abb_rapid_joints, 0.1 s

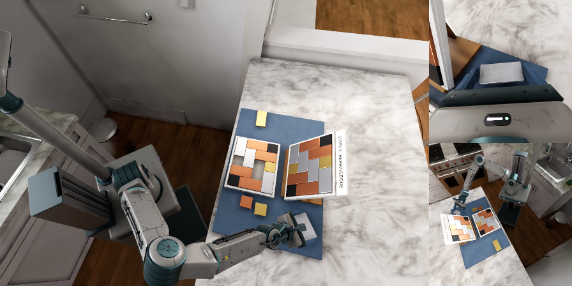R joints -93 -62 -123 97 -121 4 -118, 589 -446 53, 81 -16 -57, -19 -98 0, 98. Torso joints 560. Base. Camera 242 -425 988, 19 45 -87, 89 -46 -4
MoveAbsJ [-93.0,-62.3,-123.0,97.4,-120.8,4.5,-118.4], vmax, fine, tool0;
g_MoveTo 98.4;
Set_torso [559.6];
Set_base [0.0,0.0,0.0];

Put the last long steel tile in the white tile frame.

MoveAbsJ [-85.0,-63.7,-111.9,106.8,-124.8,16.6,-114.9], vmax, fine, tool0;
g_MoveTo 86.9;
